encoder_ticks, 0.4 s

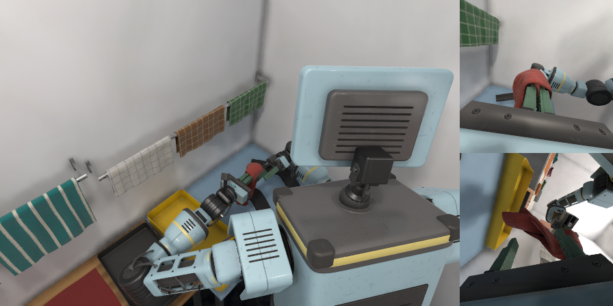R joints 62 -7 -21 57 96 -102 -31, 464 80 198, -53 84 -10, -58 -27 77, 75. L joints 32 65 -34 137 -137 5 -165, 419 140 287, 59 -81 -1, -81 -59 -3, 4. Torso joints 464. Base. Camera -265 391 1099, 70 -17 -70, -21 -98 2
2752,1973,1806,2696,3135,893,1691,75,2413,2791,1660,3603,487,2109,168,4,464,0,0,2048

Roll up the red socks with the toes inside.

2750,1966,1819,2662,3141,882,1463,75,2411,2786,1674,3611,498,2122,183,4,464,0,0,2048
